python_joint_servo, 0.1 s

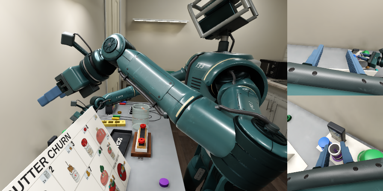R joints 67 2 -78 48 -105 32 -12, 664 100 81, 49 60 -63, 78 -63 0, 28. L joints 67 76 -43 115 -114 67 33, 536 357 359, 82 -7 -57, -9 -100 -1, 61. Torso joints 480. Base. Camera 273 768 499, 8 -96 -28, -99 -10 4
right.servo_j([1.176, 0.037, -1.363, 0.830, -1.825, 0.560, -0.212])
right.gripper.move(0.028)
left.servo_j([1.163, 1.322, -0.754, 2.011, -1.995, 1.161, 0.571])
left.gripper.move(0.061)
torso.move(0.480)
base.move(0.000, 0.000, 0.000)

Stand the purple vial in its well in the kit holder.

right.servo_j([1.170, 0.030, -1.363, 0.817, -1.822, 0.554, -0.224])
right.gripper.move(0.022)
